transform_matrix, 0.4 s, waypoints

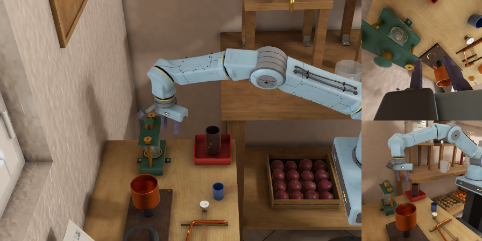R 747 -55 208, 3 8 -100, -85 53 1, 40. Camera 544 1181 1224, 10 -78 -62, -100 -7 -6
matrix: -0.527 -0.849 0.034 0.747 -0.845 0.528 0.079 -0.055 -0.085 0.013 -0.996 0.208; gripper: 0.040

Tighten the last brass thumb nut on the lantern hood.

matrix: 0.260 -0.965 -0.033 0.708 -0.964 -0.261 0.050 -0.054 -0.057 0.019 -0.998 0.221; gripper: 0.072
